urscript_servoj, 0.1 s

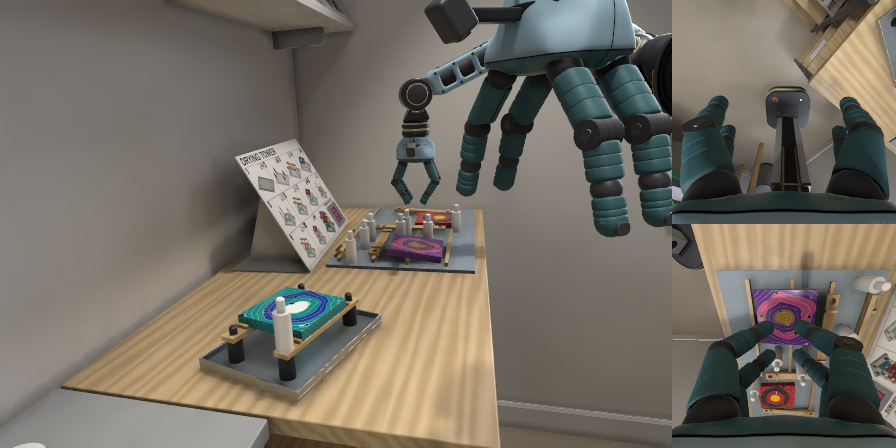R joints 44 126 -70 104 112 -66 14, 236 -605 151, 1 1 -100, 81 -59 0, 20, tips 18 -18 131, 19 18 131, -19 18 131, -19 -18 131. L joints 107 17 -87 76 -76 101 -29, 497 40 303, 0 0 -100, 0 -100 0, 112, tips 19 66 131, 19 -66 131, -19 -66 131, -19 66 131. Torso joints 711. Base. Camera 739 286 372, -32 -91 -26, -94 34 -6
servoj([0.7717, 2.1981, -1.2254, 1.8095, 1.9536, -1.1508, 0.2367]) # right
rq_move(210) # right
set_thumb([0.018, -0.018, 0.131]) # right
set_index([0.019, 0.018, 0.131]) # right
set_middle([-0.019, 0.018, 0.131]) # right
set_ring([-0.019, -0.018, 0.131]) # right
servoj([1.8683, 0.2948, -1.5271, 1.3304, -1.3206, 1.7622, -0.5047]) # left
rq_move(0) # left
set_thumb([0.019, 0.066, 0.131]) # left
set_index([0.019, -0.066, 0.131]) # left
set_middle([-0.019, -0.066, 0.131]) # left
set_ring([-0.019, 0.066, 0.131]) # left
set_torso([0.711])
set_base([0.000, 0.000, 0.0000])

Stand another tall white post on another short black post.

servoj([0.8445, 2.2580, -1.4119, 1.6451, 2.0176, -1.1366, -0.0473]) # right
set_index([0.019, 0.018, 0.132]) # right
set_middle([-0.019, 0.018, 0.132]) # right
set_ring([-0.019, -0.018, 0.132]) # right
servoj([1.8685, 0.2939, -1.5275, 1.3297, -1.3213, 1.7622, -0.5048]) # left
set_base([0.000, 0.000, -0.0001])
